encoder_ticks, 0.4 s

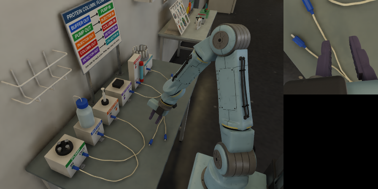R joints 63 28 32 133 -141 -26 43, 404 -155 83, 30 33 -90, 95 -24 23, 27. Torso joints 526. Base. Camera 192 491 821, 31 -70 -64, -92 -39 -2
2765,2364,2407,3566,447,1755,2532,27,526,0,0,2048

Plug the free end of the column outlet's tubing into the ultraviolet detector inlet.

2657,2380,2349,3597,409,1737,2496,27,528,0,0,2048
